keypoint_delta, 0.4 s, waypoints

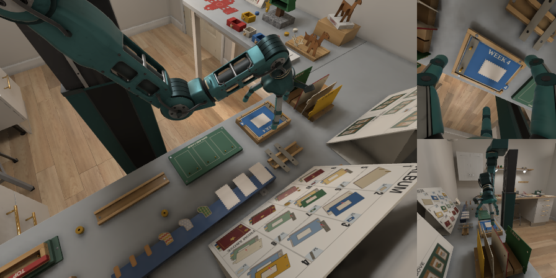R 205 517 495, -2 100 2, -83 0 -56, 148, tips 0 -84 152, 72 42 153, -73 42 153. Base. Camera 607, -1 82 57, 100 1 0

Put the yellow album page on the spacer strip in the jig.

R500498503482496491546502490t500515500i487493500m512493500 B500500500
